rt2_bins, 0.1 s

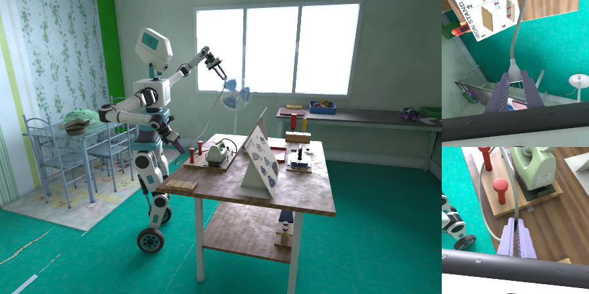R 289 -490 142, 43 43 -79, 70 -72 -1, 7. L 562 348 493, 59 14 -80, -77 38 -51, 26. Base. Camera 479 -2008 679, 2 95 -32, 100 -2 0

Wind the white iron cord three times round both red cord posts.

0 137 117 128 128 130 131 255 139 116 130 124 127 128 222 128 128 128
